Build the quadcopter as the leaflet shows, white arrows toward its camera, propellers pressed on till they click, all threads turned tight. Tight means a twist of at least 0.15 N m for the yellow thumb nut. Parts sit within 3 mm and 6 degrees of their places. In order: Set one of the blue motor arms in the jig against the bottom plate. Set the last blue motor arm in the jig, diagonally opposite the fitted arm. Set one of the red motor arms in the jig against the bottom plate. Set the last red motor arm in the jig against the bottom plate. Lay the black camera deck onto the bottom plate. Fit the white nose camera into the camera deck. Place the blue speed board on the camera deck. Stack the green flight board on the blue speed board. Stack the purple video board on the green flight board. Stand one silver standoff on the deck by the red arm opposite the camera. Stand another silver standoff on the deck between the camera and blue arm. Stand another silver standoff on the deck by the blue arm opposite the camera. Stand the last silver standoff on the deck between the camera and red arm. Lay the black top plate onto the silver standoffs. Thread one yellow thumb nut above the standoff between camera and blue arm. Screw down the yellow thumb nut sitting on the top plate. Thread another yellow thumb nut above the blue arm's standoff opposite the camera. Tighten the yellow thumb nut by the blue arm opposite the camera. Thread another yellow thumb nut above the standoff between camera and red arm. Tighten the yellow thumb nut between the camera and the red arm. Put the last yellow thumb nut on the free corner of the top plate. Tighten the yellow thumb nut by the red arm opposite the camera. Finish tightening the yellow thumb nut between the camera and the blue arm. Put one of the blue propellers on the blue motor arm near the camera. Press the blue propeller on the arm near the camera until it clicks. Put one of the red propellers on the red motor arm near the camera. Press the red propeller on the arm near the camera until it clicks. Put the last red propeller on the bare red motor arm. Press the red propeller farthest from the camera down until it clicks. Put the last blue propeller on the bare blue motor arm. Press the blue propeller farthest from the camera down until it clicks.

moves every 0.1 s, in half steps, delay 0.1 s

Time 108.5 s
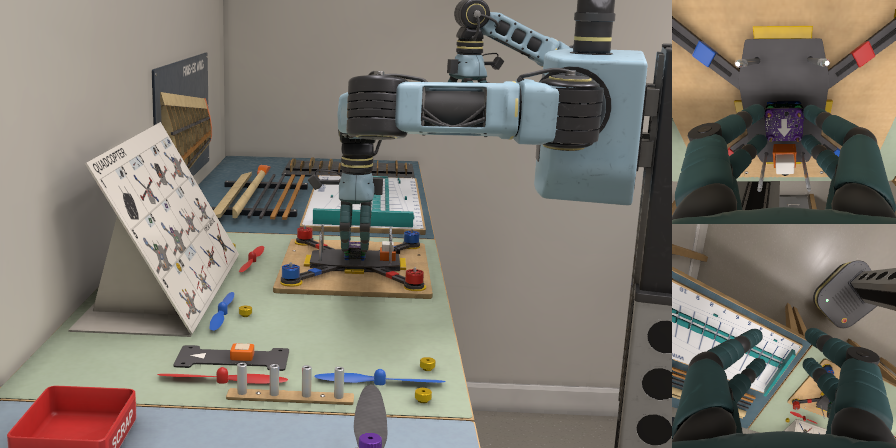C515 R571569738500600500545500411042t519471631i519529631m481529631r481471631e641546739 L508618646500600500506500600038t518527631i519473630m481473631r481528631e514546571

hold
L500500497i500504499m500504499r500496499
L500498497t500499500i500501500m500501500r500499500
L500496497t500501500i500499500m500499500r500501500
L501492499t500504500i500497500m500497500r500503500
L501482499t500504500i500496500m500496500r500504500
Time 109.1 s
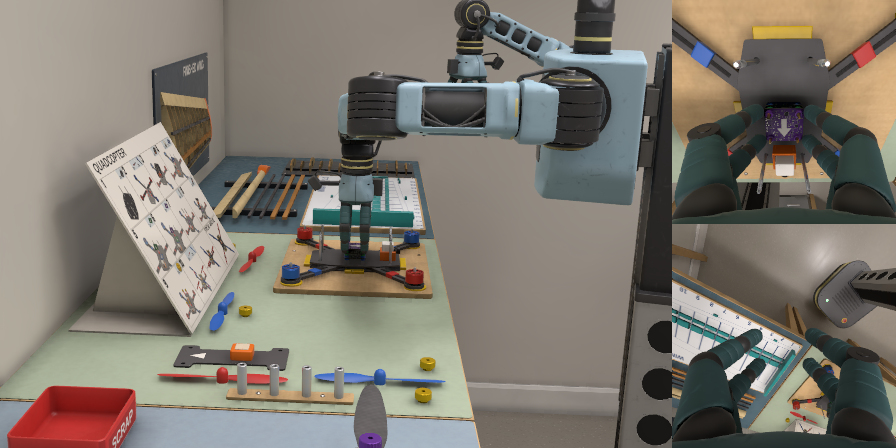C515 R571569738500600500545500411042t519471631i519529631m481529631r481471631e641546739 L508618646500600500506500600041t518529631i519471631m481472631r481529631e514545571

L503472497
L502476496t500502500m500497500
L502484496t500502500
Li500499500m500498500r500501500
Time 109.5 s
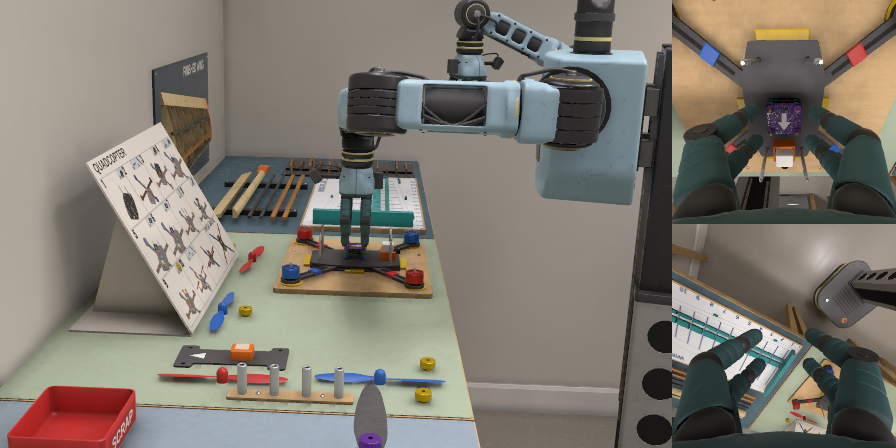C515 R571569738500600500545500411042t519471631i519529631m481529631r481471631e641546739 L508615646500600500506500600047t518532631i519468630m481469631r481532631e514544571

hold
hold
L502486493500498500500t500494500i500505500m500506500r500494500
L499472482500496500500t500488500i500511500m500512500r500488500
L492460447500486500500t500488500i500511500r500488500
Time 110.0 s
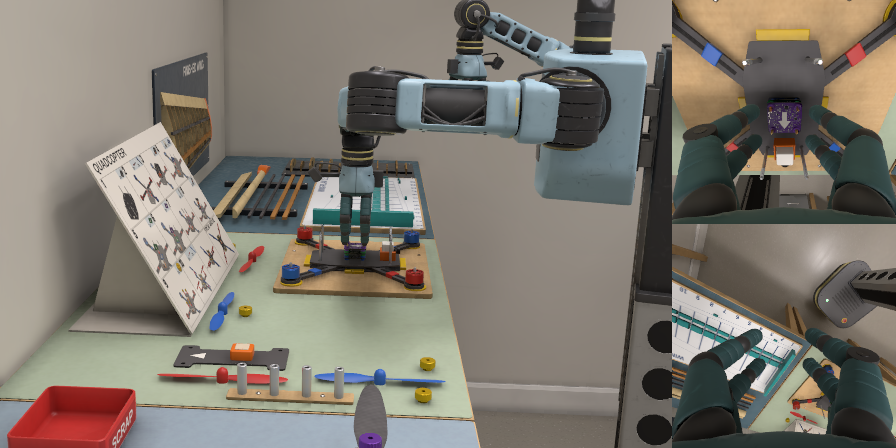C515 R571569738500600500545500411042t519471631i519529631m481529631r481471631e641546739 L508613645500600500506500600044t518530631i519470631m481470631r481530631e514543570

L484460410500476500500t500499500i500502500m500502500r500498500
L476470372500464500500t500496499i500507499m500506499r500493499
L471484349500458500500t500499500i500501500m500501500r500499500
L470494336500454500500t500494499i500506499m500507499r500493499
